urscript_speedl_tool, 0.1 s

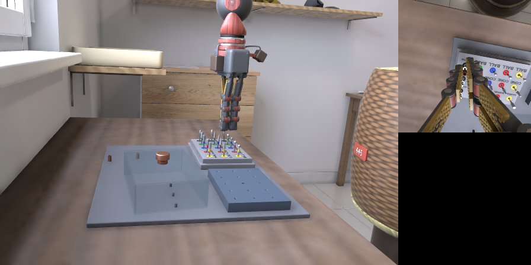R 79 174 813, 1 100 1, 40 0 -92, 6. Camera 251, 1 24 97, 100 -6 0

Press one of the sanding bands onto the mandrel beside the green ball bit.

speedl(in_tool([-0.008, 0.002, 0.033, 0.00, 0.00, 0.00]), a=5)
rq_move(255)
